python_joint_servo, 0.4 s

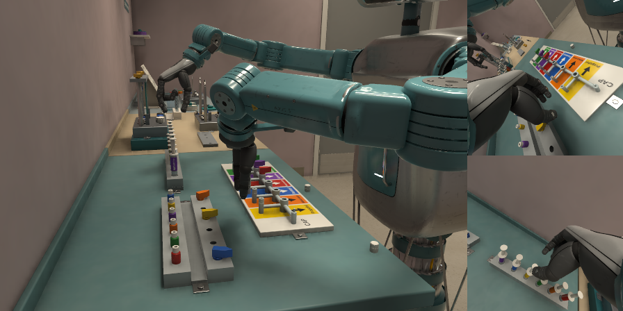R joints 108 45 -86 87 81 -63 45, 632 -195 194, -2 24 -97, 100 10 0, 21, tips 15 22 124, 15 72 125, 6 44 74. L joints 90 49 -79 98 111 -68 -50, 487 158 86, 0 -1 -100, 6 100 -1, 28, tips 15 -25 125, 24 -69 125, 6 -68 125. Torso joints 250. Base. Camera 573 833 335, -10 -96 -26, -99 10 0
right.servo_j([1.879, 0.783, -1.499, 1.526, 1.413, -1.097, 0.778])
right.gripper.move(0.021)
right.move_thumb(0.015, 0.022, 0.124)
right.move_index(0.015, 0.072, 0.125)
right.move_middle(0.006, 0.044, 0.074)
left.servo_j([1.567, 0.854, -1.377, 1.705, 1.943, -1.193, -0.868])
left.gripper.move(0.028)
left.move_thumb(0.015, -0.025, 0.125)
left.move_index(0.024, -0.069, 0.125)
left.move_middle(0.006, -0.068, 0.125)
torso.move(0.250)
base.move(0.000, 0.000, 0.000)

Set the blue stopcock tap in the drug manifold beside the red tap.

right.servo_j([1.875, 0.783, -1.501, 1.525, 1.412, -1.094, 0.778])
right.move_thumb(0.015, 0.022, 0.125)
right.move_middle(0.006, 0.044, 0.075)
left.servo_j([1.551, 0.876, -1.346, 1.372, 2.057, -1.428, -1.298])
left.gripper.move(0.029)
torso.move(0.251)
